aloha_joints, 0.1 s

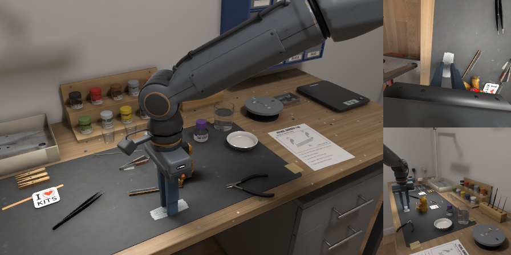R joints -50 27 95 0 58 140, 500 460 14, 0 0 -100, 100 0 0, 21. Torso joints 391. Camera -9 682 544, 75 -41 -51, -48 -88 0
[-0.869, 0.468, 1.663, -0.002, 1.014, 2.441, 0.17, 0.391]

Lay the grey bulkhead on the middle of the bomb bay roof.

[-0.869, 0.467, 1.657, -0.003, 1.020, 2.441, 0.21, 0.391]
